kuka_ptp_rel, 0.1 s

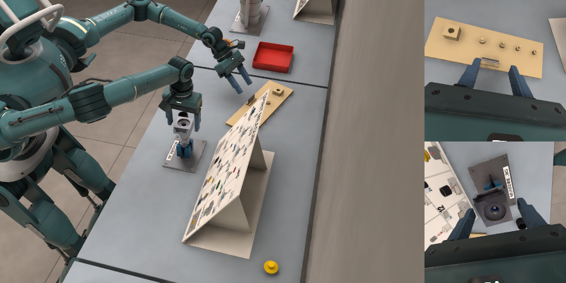R joints 114 -8 -114 66 -56 76 160, 471 96 137, 0 1 -100, -100 8 0, 80. L joints 89 70 -99 84 -82 38 -11, 602 409 80, 64 -24 -73, -36 -93 -1, 54. Torso joints 359. Base. Camera 818 -903 1092, -18 69 -70, 97 25 1

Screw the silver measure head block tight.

R: GRIP(91.5)
